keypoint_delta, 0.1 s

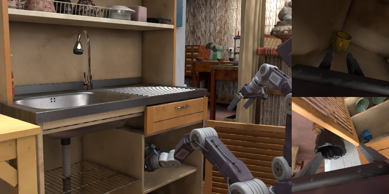R 481 282 1675, -35 74 57, -84 2 -54, 110. L -75 571 1604, -81 29 50, 49 -11 86, 38. Camera 651, 0 14 99, 100 -1 0

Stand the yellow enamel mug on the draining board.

R500500500 L492508505501495503496483505
